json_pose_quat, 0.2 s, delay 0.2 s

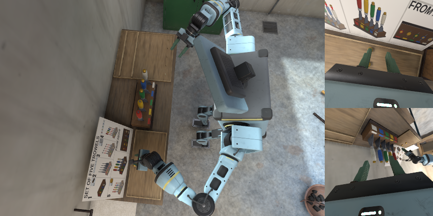R 393 -241 307, 50 57 -65, -75 66 0, 56. L 561 382 86, 50 0 -87, 0 -100 0, 40. Base. Camera 425 428 1282, 1 -31 -95, -99 -11 2
{"right": {"position": [0.393, -0.241, 0.307], "rotation": [0.383, -0.375, 0.826, 0.173], "gripper": 0.056}, "left": {"position": [0.561, 0.382, 0.086], "rotation": [0.001, 0.967, 0.002, 0.256], "gripper": 0.040}, "base": [0.000, 0.000, 0.000]}

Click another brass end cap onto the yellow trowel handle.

{"right": {"position": [0.392, -0.242, 0.308], "rotation": [0.384, -0.375, 0.826, 0.172]}, "left": {"position": [0.572, 0.410, 0.047], "rotation": [0.000, 0.966, 0.002, 0.258]}}
